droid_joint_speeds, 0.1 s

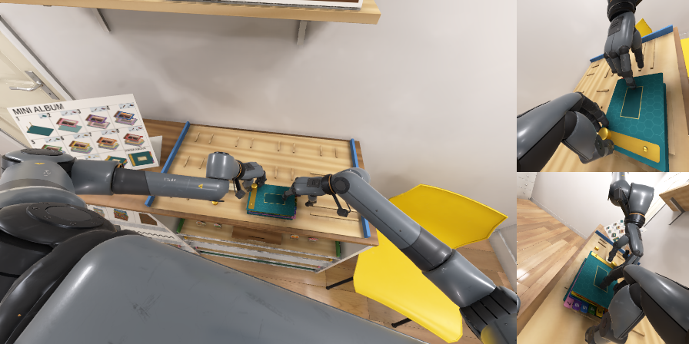R joints 26 39 -51 103 77 -53 -48, 456 -11 58, 0 15 -99, -1 99 15, 47, tips 17 3 123, 27 89 124, 6 44 75, -13 40 67. L joints 25 68 -70 121 19 -37 50, 455 152 71, -1 1 -100, -83 55 2, 24, tips 17 -27 123, 25 -67 125, 6 -67 124, -13 -40 67. Torso joints 822. Base. Head 19 56. Camera 116 23 704, 53 18 -83, 32 -95 0

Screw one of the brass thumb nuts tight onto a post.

[0.00, 0.00, 0.00, -0.01, 0.01, 0.00, -0.01, 0.54, 0.000, 0.000, 0.000, 0.000, 0.000, 0.000, 0.000, 0.000, 0.000, 0.000, 0.000, 0.000, -0.56, -0.82, 0.41, -0.02, -1.01, -1.63, 1.54, 0.75, 0.000, 0.000, 0.000, 0.000, 0.000, 0.000, 0.000, 0.000, 0.000, 0.000, 0.000, 0.000, -0.001, 0.000, 0.000, 0.00, 0.00, 0.00]
